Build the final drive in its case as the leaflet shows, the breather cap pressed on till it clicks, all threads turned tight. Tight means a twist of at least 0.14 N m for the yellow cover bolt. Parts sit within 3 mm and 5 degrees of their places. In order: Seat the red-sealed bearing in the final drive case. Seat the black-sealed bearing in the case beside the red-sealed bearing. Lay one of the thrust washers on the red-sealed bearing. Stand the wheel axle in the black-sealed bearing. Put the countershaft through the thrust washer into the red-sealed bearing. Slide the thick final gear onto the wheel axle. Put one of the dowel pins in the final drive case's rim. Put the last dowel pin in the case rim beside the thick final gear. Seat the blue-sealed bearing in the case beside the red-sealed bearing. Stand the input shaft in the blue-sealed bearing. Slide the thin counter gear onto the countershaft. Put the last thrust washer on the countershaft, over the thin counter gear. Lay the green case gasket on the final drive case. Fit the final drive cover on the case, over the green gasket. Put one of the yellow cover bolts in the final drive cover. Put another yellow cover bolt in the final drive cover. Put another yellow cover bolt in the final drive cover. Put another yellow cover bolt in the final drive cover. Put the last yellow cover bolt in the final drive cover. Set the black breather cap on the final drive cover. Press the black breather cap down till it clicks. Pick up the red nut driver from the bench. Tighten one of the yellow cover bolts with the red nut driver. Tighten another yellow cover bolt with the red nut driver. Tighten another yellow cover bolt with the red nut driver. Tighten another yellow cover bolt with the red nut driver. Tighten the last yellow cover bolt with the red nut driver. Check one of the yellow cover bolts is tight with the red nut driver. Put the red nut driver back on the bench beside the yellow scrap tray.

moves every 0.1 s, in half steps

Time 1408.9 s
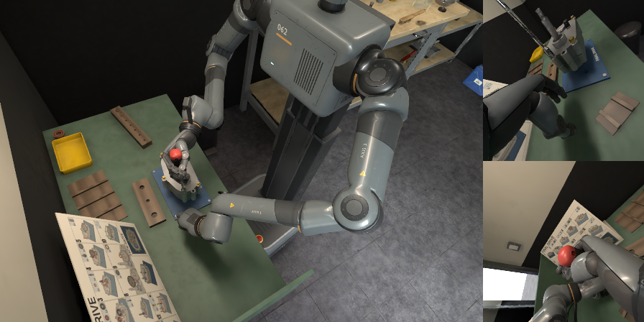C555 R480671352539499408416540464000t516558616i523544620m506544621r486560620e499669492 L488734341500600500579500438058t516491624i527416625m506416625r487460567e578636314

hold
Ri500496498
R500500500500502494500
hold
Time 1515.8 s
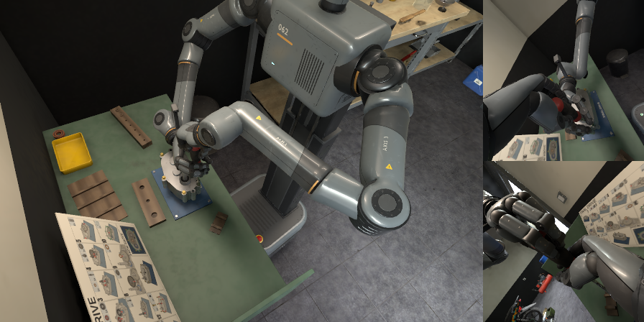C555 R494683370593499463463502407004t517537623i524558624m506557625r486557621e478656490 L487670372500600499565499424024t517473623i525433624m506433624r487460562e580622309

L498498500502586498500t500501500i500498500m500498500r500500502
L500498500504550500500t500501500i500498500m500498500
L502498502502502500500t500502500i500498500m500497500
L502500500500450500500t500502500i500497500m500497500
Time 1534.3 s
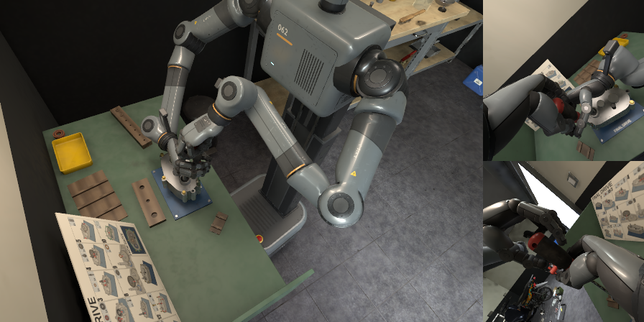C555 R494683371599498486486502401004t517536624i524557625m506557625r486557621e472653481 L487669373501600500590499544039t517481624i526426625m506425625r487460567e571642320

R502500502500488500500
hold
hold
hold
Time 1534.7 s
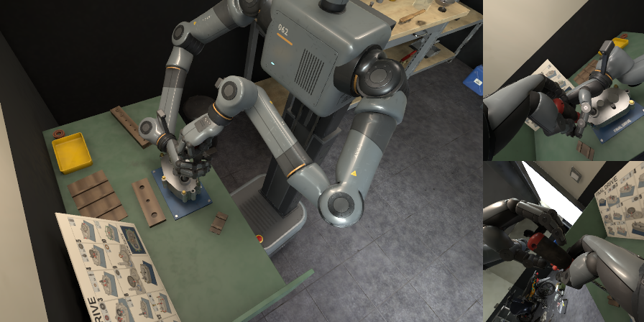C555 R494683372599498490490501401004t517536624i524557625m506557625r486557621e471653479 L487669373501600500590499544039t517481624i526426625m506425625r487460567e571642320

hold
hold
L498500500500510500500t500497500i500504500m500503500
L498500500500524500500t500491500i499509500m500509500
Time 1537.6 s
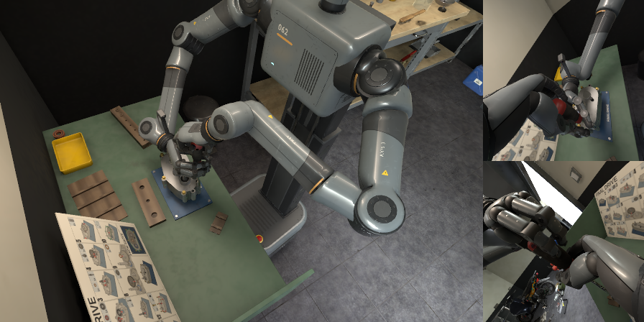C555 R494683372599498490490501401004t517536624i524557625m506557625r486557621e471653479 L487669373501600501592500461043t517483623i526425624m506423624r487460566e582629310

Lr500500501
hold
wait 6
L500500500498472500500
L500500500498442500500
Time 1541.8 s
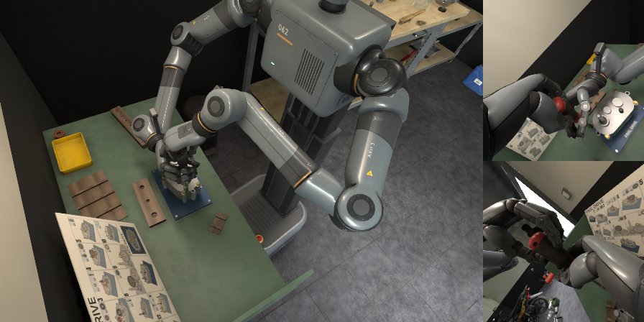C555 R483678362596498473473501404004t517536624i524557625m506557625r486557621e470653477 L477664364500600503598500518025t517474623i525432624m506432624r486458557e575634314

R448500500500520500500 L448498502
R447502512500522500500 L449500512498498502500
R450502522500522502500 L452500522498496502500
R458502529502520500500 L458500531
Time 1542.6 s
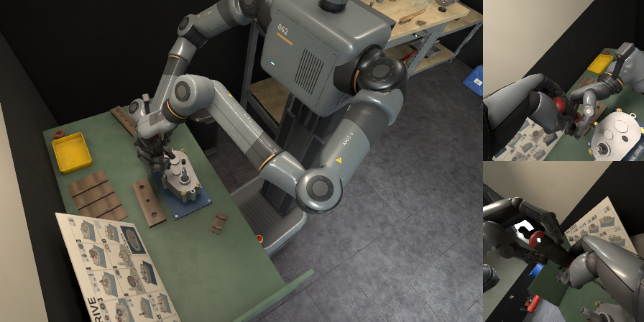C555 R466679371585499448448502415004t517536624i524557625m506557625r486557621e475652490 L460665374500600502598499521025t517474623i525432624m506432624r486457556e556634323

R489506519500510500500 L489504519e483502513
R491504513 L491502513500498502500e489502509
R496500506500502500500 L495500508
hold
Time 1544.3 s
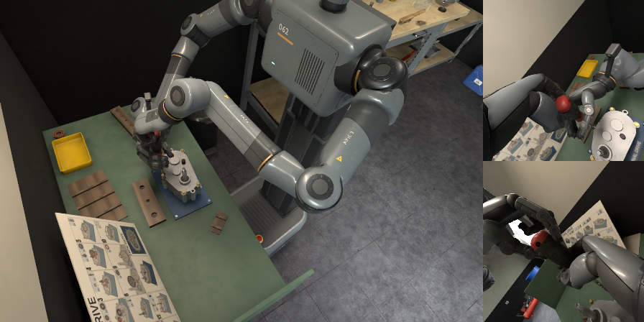C555 R464682373583499445445502417004t517536624i524557625m506557625r486557621e476653492 L458666376500600502600500498016t517468622i526430625m506440622r486457556e555632323

L498510498500536498500i499512498
L500510498500536500500t501490497
L500510498500536500500m500502499
L502510500500538498500t502491498i499511498m500502500
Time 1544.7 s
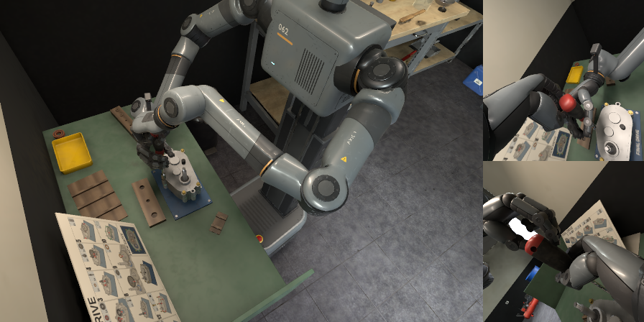C555 R464682373583499445445502417007t517534624i524557625m506557625r486557621e477653492 L458666376500600501597500475008t516463621i525435624m506442622r486457556e557630321

R496500498 L502508502502538498500m500502500
Rt501506499 L502506502502538498500t501497500i500505499m500502500
Rt501507499 L502506502500538498500t501497500i500505499m500503500
R492498497500500500500t501507499 L504504504500538498500i500504499e492484499
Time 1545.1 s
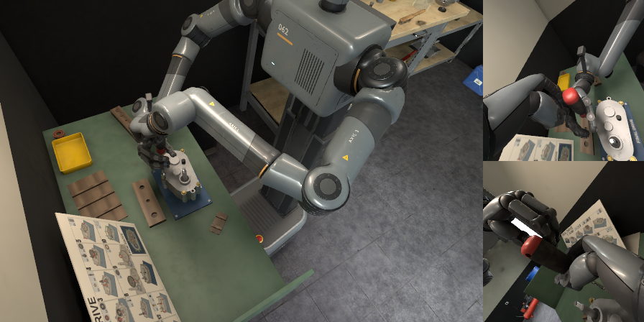C555 R465682373583499444444502417010t516530625i524557625m506557625r486557621e477654493 L458667376501600501584500446000t518456620i524443623m506445622r486457556e556627320

Rt501508499 L504504504500530498500t500497500i500504500m500503500
R500500498t501509498 L500502502500490500500t500497499i500504499
hold
Rt501507499 Lt500496499
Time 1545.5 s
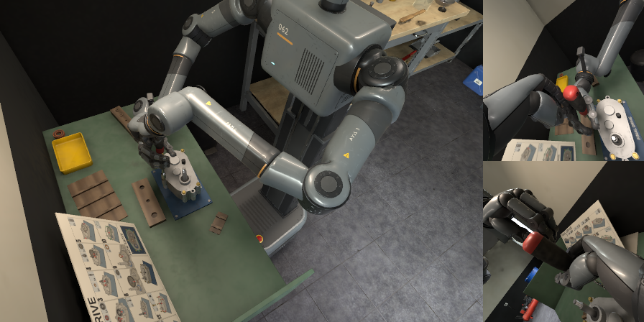C555 R465683374582499443443502418008t516533624i524557625m506557625r486557621e478654493 L458666375501600501583500444000t518455619i524443623m506449622r486457556e556626320

Rt500504499
L500508506
Lt498512504i500498501m500492503r500502507
Li500498501m500492503
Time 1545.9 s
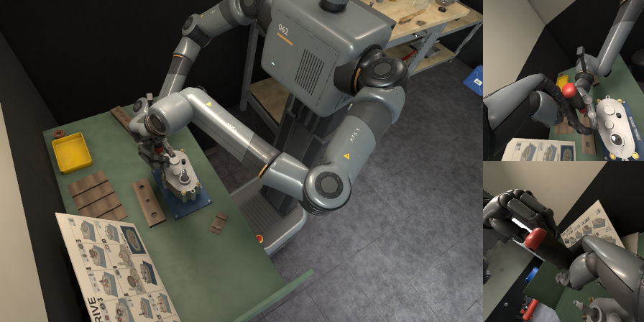C555 R465683374582499443443502418007t516533624i524557625m506557625r486557621e478654493 L457666375501600501583500444000t518455620i525442624m506448622r487458558e556626320

Lr500501506
Lr500501505
hold
hold
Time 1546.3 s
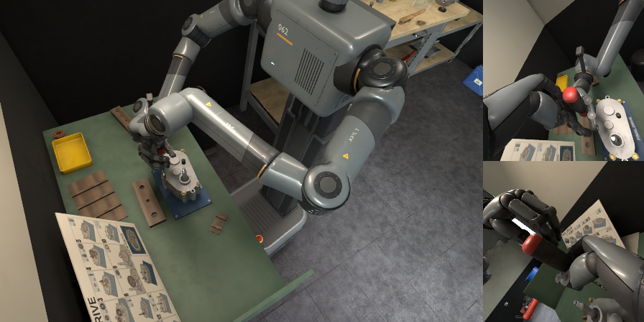C555 R465683373583499444444502417008t516532624i524557625m506557625r486557621e477654493 L457667375501600501583500444008t516465623i525441625m506441625r487460566e556626320

Lr500500501
hold
hold
hold
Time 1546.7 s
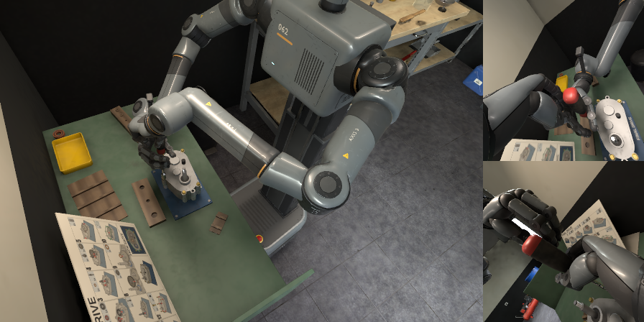C555 R465682373583499444444502417007t516533624i524557625m506557625r486557621e477654493 L457667375501600501583500444008t516465623i525440625m506441625r487460566e555626320

hold
hold
hold
hold
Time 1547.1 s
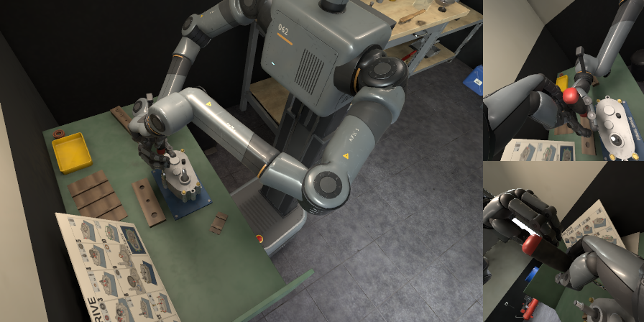C555 R465682373583499444444502417008t516532624i524557625m506557625r486557621e477654493 L457667375501600501583500444008t516465623i525440625m506441625r487460567e556626320

hold
hold
hold
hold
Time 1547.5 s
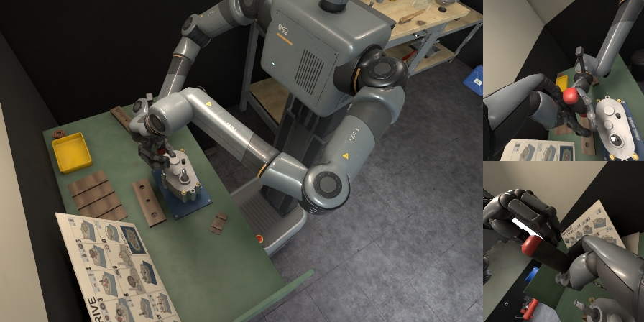C555 R465682373583499444444502417008t516533624i524557625m506557625r486557621e477654493 L457667375501600501583500444008t516465623i525440625m506441625r487460567e556626320

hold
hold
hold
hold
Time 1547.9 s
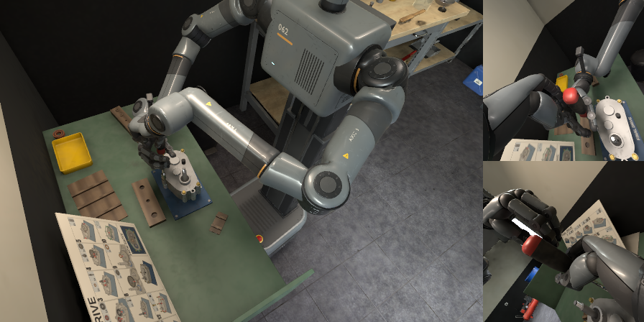C555 R465682373583499444444502417008t516532624i524557625m506557625r486557621e477654493 L458667375501600501583499444008t516465623i525440625m506441625r487460567e555626320

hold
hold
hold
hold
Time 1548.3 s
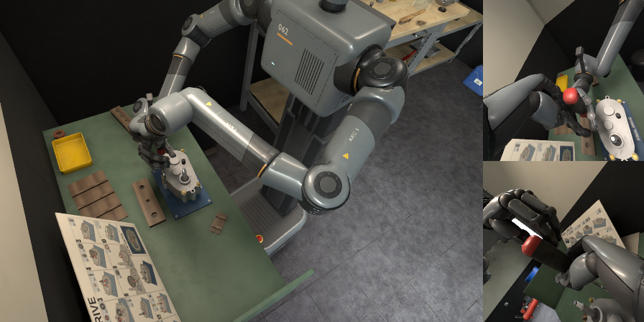C555 R465682373583499444444502417008t516532624i524557625m506557625r486557621e477654493 L458667375501600501583500444008t516465623i525440625m506441625r487460567e556626320

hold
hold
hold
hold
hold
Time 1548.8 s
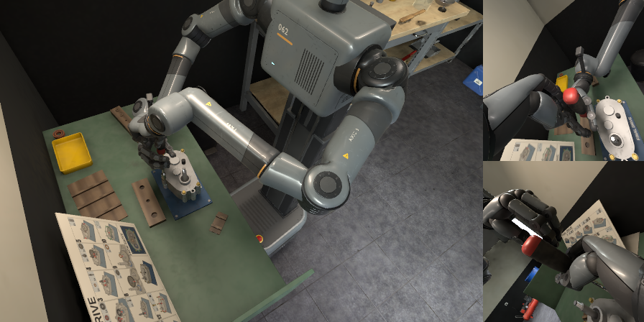C555 R465682373583499444444502417008t516532624i524557625m506557625r486557621e477654493 L458667375501600501583500444008t516465623i525440625m506441625r487460567e555626320

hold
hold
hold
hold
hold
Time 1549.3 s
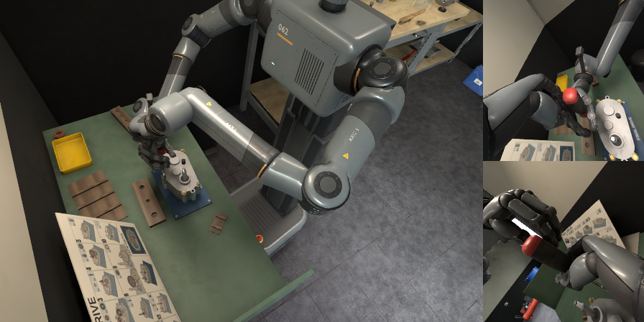C555 R465682373583499444444502417008t516532624i524557625m506557625r486557621e477654493 L458667375501600501583500444008t516465623i525440625m506441625r487460567e555626320

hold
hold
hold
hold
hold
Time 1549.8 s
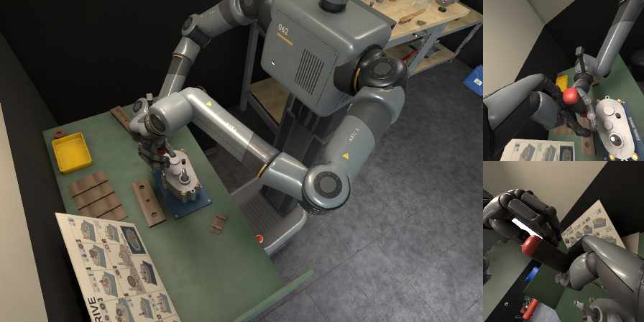C555 R465682373583499444444502417009t516532624i524557625m506557625r486557621e477654493 L458667375502600501583499444008t516465623i525440625m506441625r487460567e555626320

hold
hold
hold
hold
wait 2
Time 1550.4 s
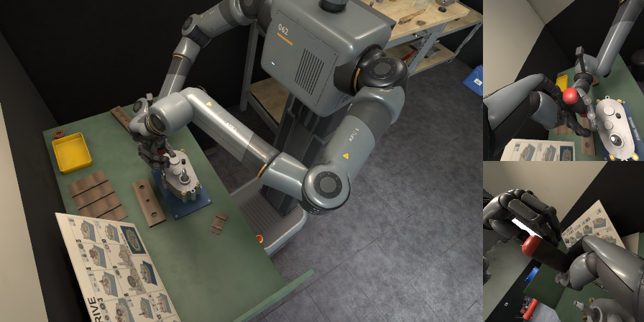C555 R465682373583499444444502417009t516532624i524557625m506557625r486557621e477654493 L458667375501600501583500444008t516465623i525440625m506441625r487460567e556626320

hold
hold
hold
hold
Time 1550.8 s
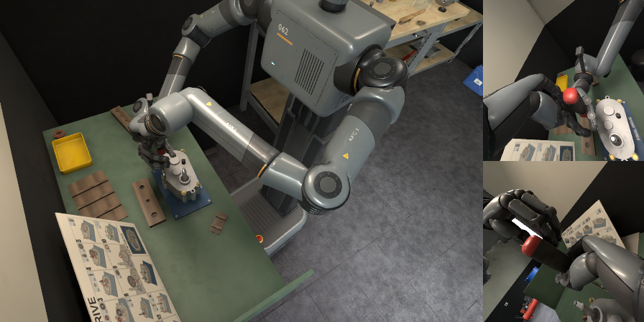C555 R465682373583499444444502417008t516532624i524557625m506557625r486557621e477654493 L458667375502600501583499444008t516465623i525440625m506441625r487460567e556626320

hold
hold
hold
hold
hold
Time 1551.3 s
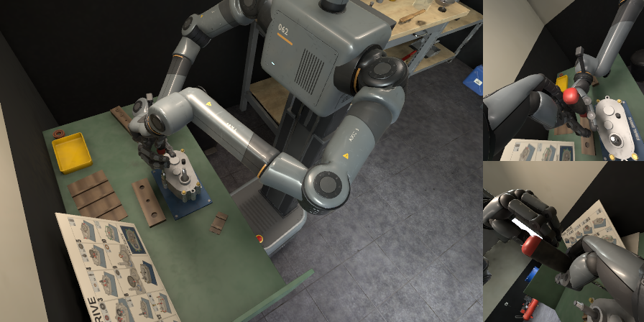C555 R465682373583499444444502417009t516532624i524557625m506557625r486557621e477654493 L458667375502600501583500444008t516465623i525440625m506441625r487460567e555626320

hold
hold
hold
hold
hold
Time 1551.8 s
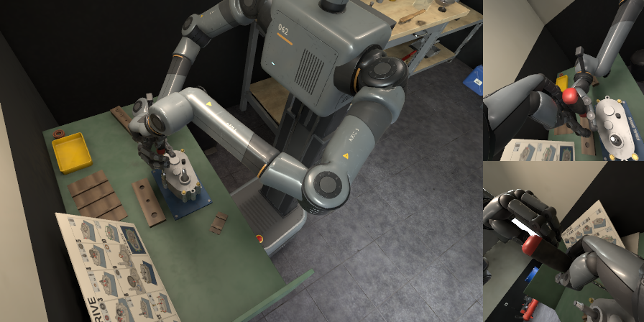C555 R465682373583499444444502417008t516532624i524557625m506557625r486557621e477654493 L458667375501600501583500444008t516465623i525440625m506441625r487460567e556626320

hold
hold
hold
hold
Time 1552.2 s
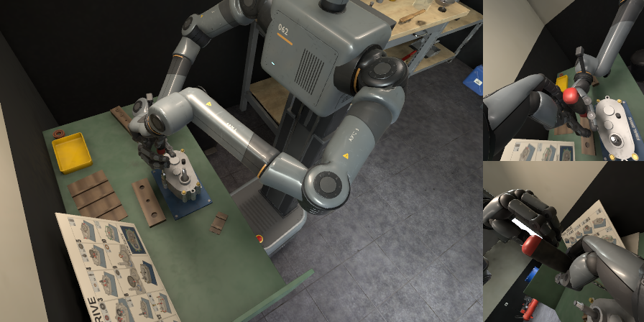C555 R465682373583499444444502417009t516532624i524557625m506557625r486557621e477654493 L458667375501600501583500444008t516465623i525440625m506441625r487460567e555626320

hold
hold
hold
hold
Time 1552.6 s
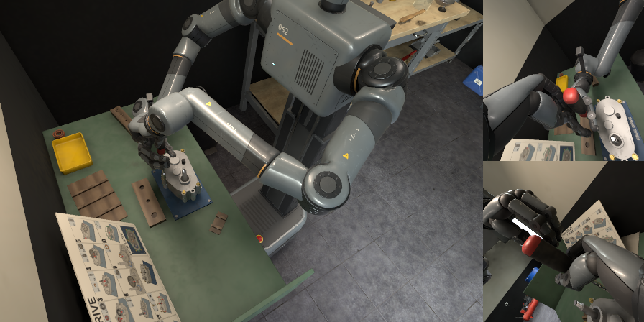C555 R465682373583499444444502417009t516532624i524557625m506557625r486557621e477654493 L458667375501600501583500444008t516465623i525440625m506441625r487460567e555626320

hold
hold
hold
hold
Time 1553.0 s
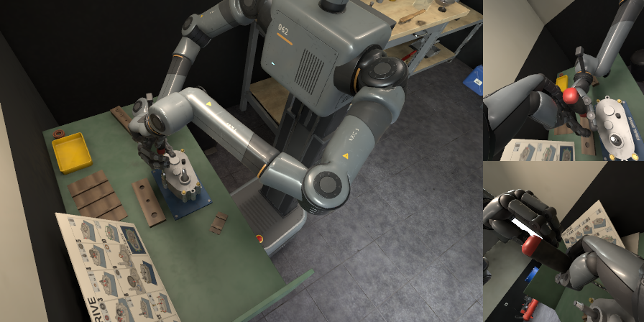C555 R465682373583499444444502417009t516532624i524557625m506557625r486557621e477654493 L457667375501600501583499444008t516465623i525440625m506441625r487460567e555626320

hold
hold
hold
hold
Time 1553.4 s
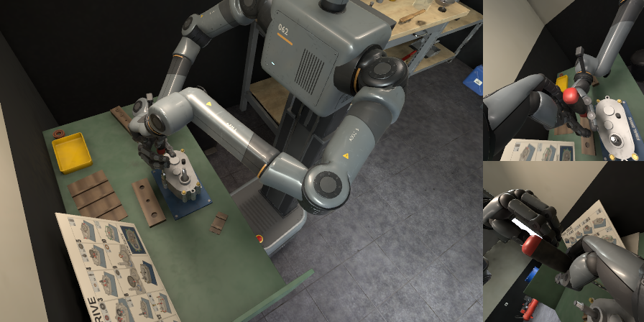C555 R465682373583499444444502417009t516532624i524557625m506557625r486557621e477654493 L458667375501600501583500444008t516465623i525440625m506441625r487460567e555626320

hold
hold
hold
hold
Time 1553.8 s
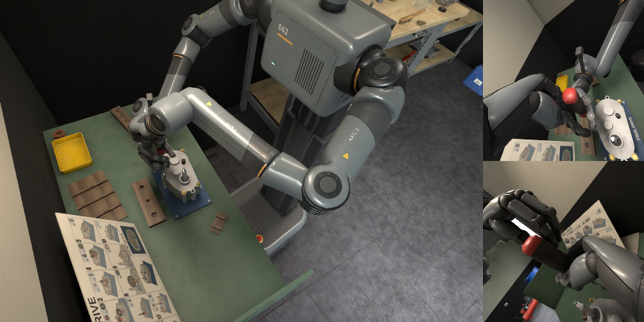C555 R465682373583499444444502417008t516533624i524557625m506557625r486557621e477654493 L458667376501600501583499444008t516465623i525440625m506441625r487460567e556626320

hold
Rt501505500
Rt501504500
hold
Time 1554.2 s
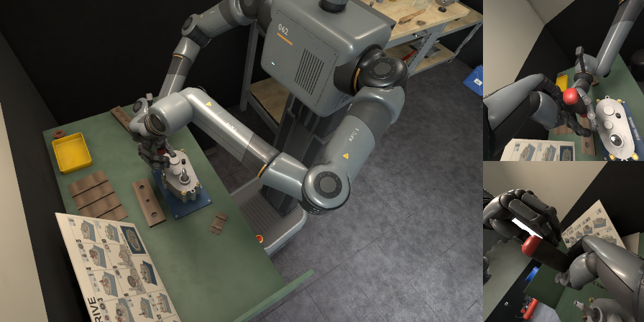C555 R465682373583499444444502417009t516532625i524557625m506557625r486557621e477654493 L458667375502600501583499444008t516465623i525440625m506441625r487460567e556626320

hold
hold
Rt500506499
Rt500505499
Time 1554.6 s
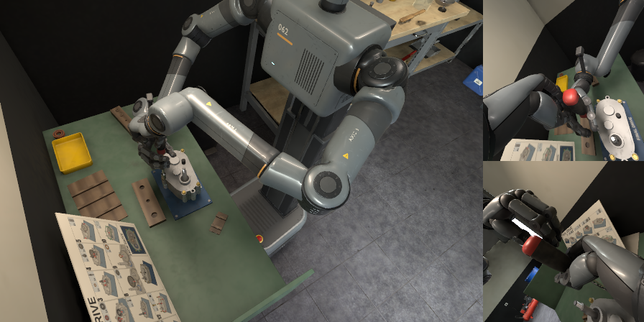C555 R465682373583499444444502417009t517532625i524557625m506557625r486557621e478654493 L457667375501600501583500444008t516465623i525440625m506441625r487460567e555626320

hold
hold
hold
hold
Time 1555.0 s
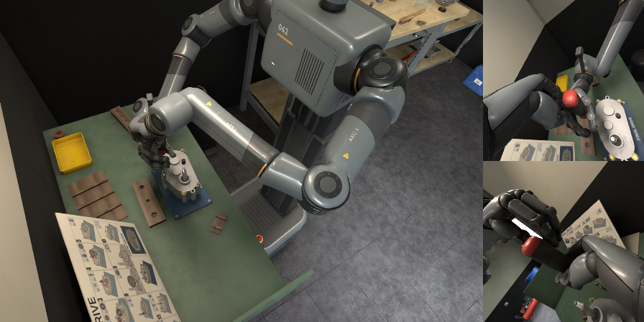C555 R465682373583499444444502417009t516532625i524557625m506557625r486557621e477654493 L458667375501600501583500444009t516465623i525440625m506441625r487460567e555626320

hold
Rt500505499
hold
hold
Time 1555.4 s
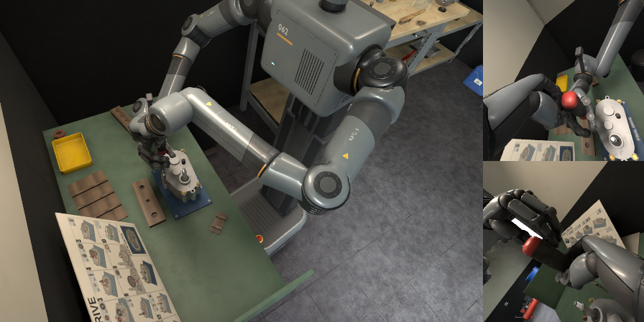C555 R465682373583499444444502417007t516533624i524557625m506557625r486557621e477654493 L458667376502600501583500444009t516465623i525440625m506441625r487460567e555626320

hold
hold
hold
hold
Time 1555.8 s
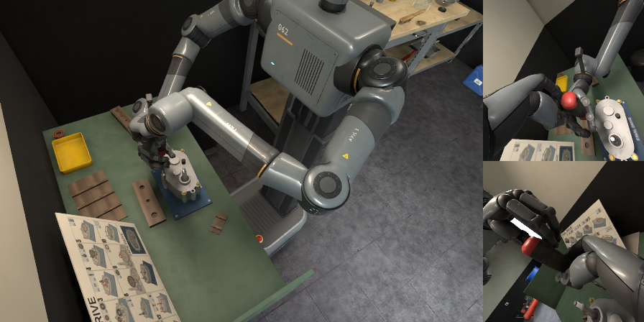C555 R465683373583499444444502417007t516534624i524557625m506557625r486557621e477654493 L458667376502600501583500444009t516465623i525440625m506441625r487460567e555626320

Rt501504499
hold
hold
hold
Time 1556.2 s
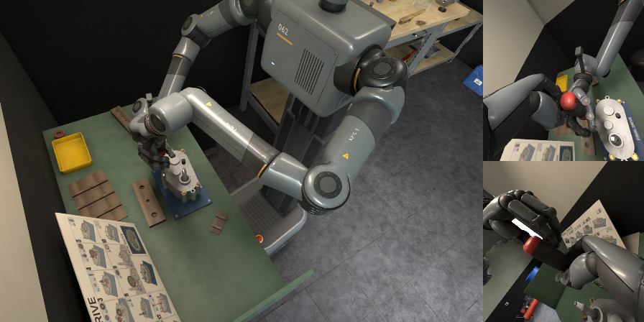C555 R465682373583499444444502417007t517534624i524557625m506557625r486557621e477654493 L458667375502600501583499444009t516466623i525439625m506441625r487460567e556626320

hold
Rt500504499 Lt501500500i500502499
Rt500505499 Li500503499
Lt501504500i500499499m500496500
R496500500500498502500 L502500502500502502500t500510500i501493499m500490500
R496500500500496504500t500504499 L502500504498502502500t500517500i501485499m500486500
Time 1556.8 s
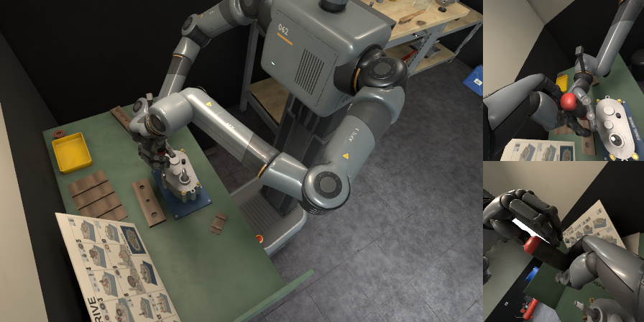C555 R465682373583499444444501417006t516534624i524557625m506557625r486557621e477654493 L458667375501600501583500444016t517469623i525437624m506437625r487460567e556626320

L502500502498502502500t500518500i502481499m500485500
Lt500511500i502483499
Rt500501500 Lt500504500i501495501
Li500502501
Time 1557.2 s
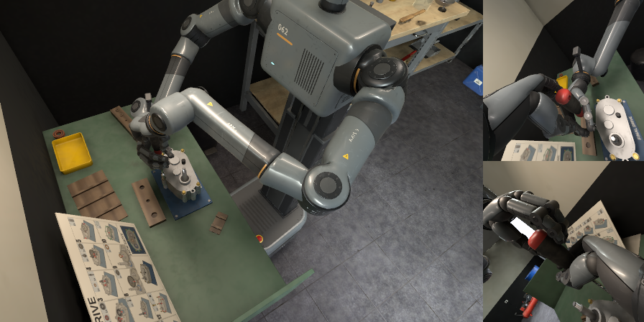C555 R465682373584500445445500416004t516537623i524557625m506557625r486557621e477653492 L458667376500600500582500443049t517485623i527417623m506423625r487460567e556626320

hold
Li500504500
hold
R498500500
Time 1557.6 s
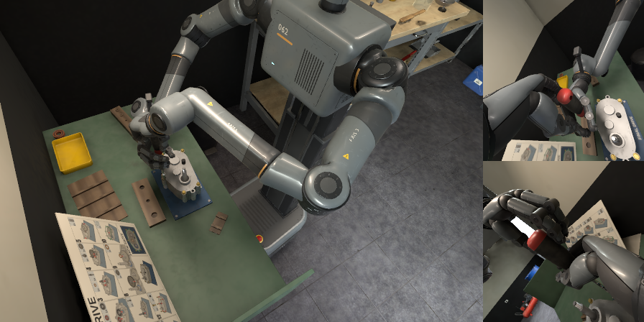C555 R465682373584500445445500416005t516535624i524557625m506557625r486557621e477653492 L458667376500600500582500443047t517485623i526421624m506422625r487460567e556626320

hold
hold
R498502500 L502502502
R496502500 L502504502
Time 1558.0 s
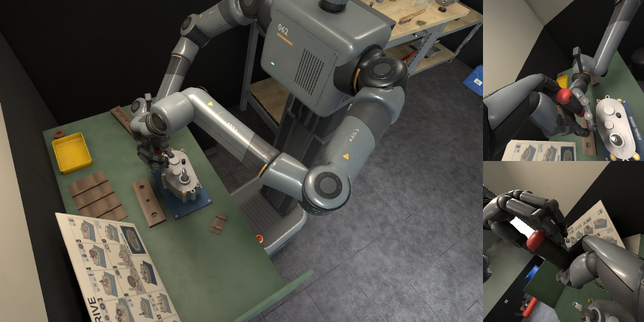C555 R464682373584500445445500416005t516536624i524557625m506557625r486557621e477653492 L458667376500600500582500443046t517485623i526421624m506422625r487460567e556626320

R496502500 L504504502
R494502500 L504504502
R494502498 L504506502
R492504497t500504499 L504506502
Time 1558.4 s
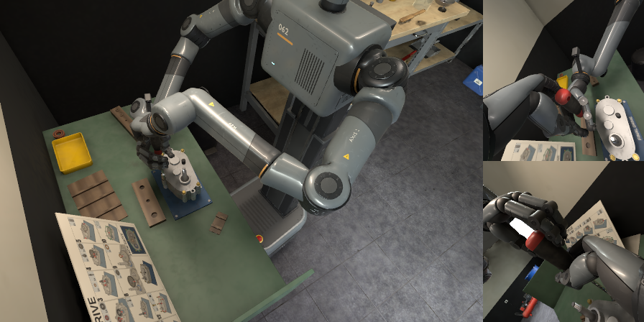C555 R464683373584501445445500416007t517534624i524557625m506557625r486557621e476653492 L458668376500600500582500443047t517485623i527420624m506422625r487460567e556627320

L504506502i500504501
R492502499 L504506502
Rt500502500 Li500503500
Rt500501500
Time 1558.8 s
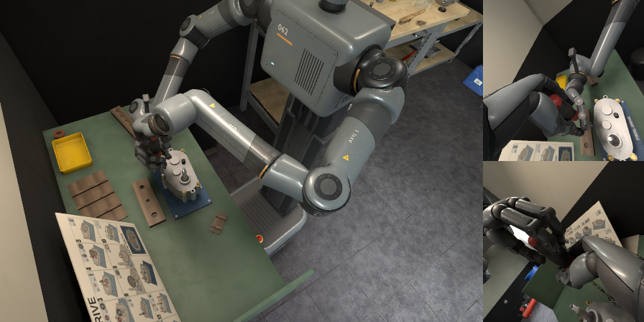C555 R463683373583500445445501417004t517537623i524557625m506557625r486557621e476653491 L459669377500600500582500443046t517485623i526423625m506422625r487460567e557627320

Li500499499
Li500499500
hold
hold
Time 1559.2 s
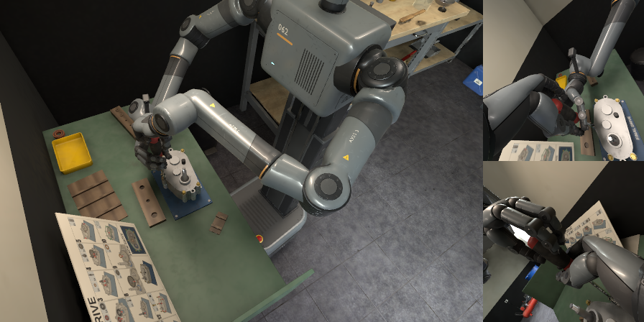C555 R463683373584500445445501416004t517537624i524557625m506557625r486557621e476653491 L459669377500600500582500443046t517485623i526422625m506422625r487460567e557627320

hold
hold
hold
hold
